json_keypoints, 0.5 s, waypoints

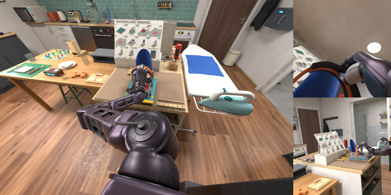R 220 -648 176, 7 -99 -10, -2 -10 99, 3, tips 13 38 102, 19 54 106, 4 53 107, -9 36 47, -18 35 43. Base. Head -78 46. Camera 66 -79 512, 14 -68 -72, -98 -20 0
{"arm": {"points": [211.7, -528.6, 188.3, 219.8, -646.6, 165.0, 219.3, -648.9, 187.9], "thumb": [13.5, 38.0, 101.9], "index": [19.3, 53.7, 106.4], "middle": [4.0, 53.5, 106.9], "ring": [-8.5, 36.0, 47.2], "little": [-18.1, 35.5, 43.0]}, "base": [0.0, 0.0, 0.000], "head": [-1.365, 0.804]}

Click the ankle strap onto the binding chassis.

{"arm": {"points": [213.3, -530.2, 201.4, 221.6, -648.0, 177.9, 221.2, -650.3, 197.8], "thumb": [15.9, 57.1, 91.1], "index": [17.5, 36.0, 100.4], "middle": [4.4, 34.3, 98.8], "ring": [-8.8, 35.3, 46.9], "little": [-17.7, 35.6, 43.1]}, "base": [-0.1, -0.2, 0.000]}
